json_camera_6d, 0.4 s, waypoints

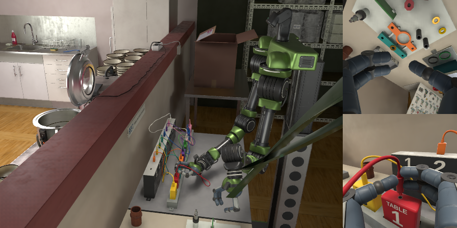R 25 309 1736, -93 3 -37, -35 -42 84, 3, tips 0 -11 126, 12 9 130, -12 10 130. L 208 389 1301, -33 89 33, 51 46 -73, 26, tips 0 22 130, 12 -21 131, -12 -21 131. Base. Camera 1097, 1 -92 -39
{"right": {"position": [0.025, 0.309, 1.736], "rotation": [0.131, -0.907, -0.400, -0.347, -0.420, 0.839], "gripper": 0.003, "thumb": [0.000, -0.011, 0.126], "index": [0.012, 0.009, 0.130], "middle": [-0.012, 0.010, 0.130]}, "left": {"position": [0.208, 0.389, 1.301], "rotation": [0.794, 0.072, 0.603, 0.512, 0.456, -0.728], "gripper": 0.026, "thumb": [0.000, 0.022, 0.130], "index": [0.012, -0.021, 0.131], "middle": [-0.012, -0.021, 0.131]}, "base": [0.000, 0.000, 0.000]}

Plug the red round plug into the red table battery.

{"right": {"position": [0.023, 0.320, 1.740], "rotation": [0.130, -0.907, -0.400, -0.347, -0.420, 0.839], "gripper": 0.000, "thumb": [0.000, 0.000, 0.120], "index": [0.012, -0.001, 0.124], "middle": [-0.012, -0.001, 0.124]}, "left": {"position": [0.209, 0.388, 1.301], "rotation": [0.793, 0.074, 0.605, 0.512, 0.457, -0.727], "gripper": 0.026, "thumb": [0.000, 0.023, 0.130], "index": [0.012, -0.021, 0.131], "middle": [-0.012, -0.020, 0.131]}, "base": [0.000, 0.000, 0.000]}
